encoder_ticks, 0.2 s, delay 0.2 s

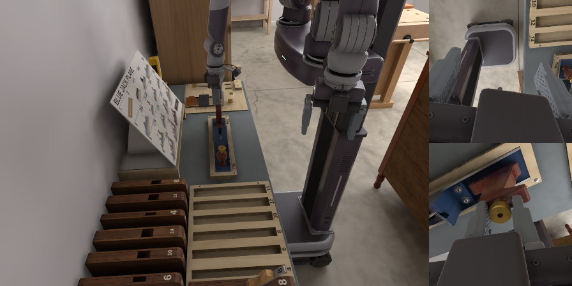R joints -22 39 39 92 1 11 36, 377 -54 142, -1 0 -100, -25 -97 0, 30. L joints 75 4 27 125 1 25 -2, 130 446 322, 0 -1 -100, 96 -28 1, 94. Torso joints 934. Base. Camera 400 971 716, 0 -79 -62, -100 4 -5
1792,2489,2490,3093,2062,2172,2456,30,2899,2090,2356,3466,2057,2334,2030,94,934,0,0,2048

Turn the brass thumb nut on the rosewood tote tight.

1770,2483,2496,3102,2051,2165,2491,29,2901,2092,2355,3464,2057,2335,2027,94,934,0,0,2048
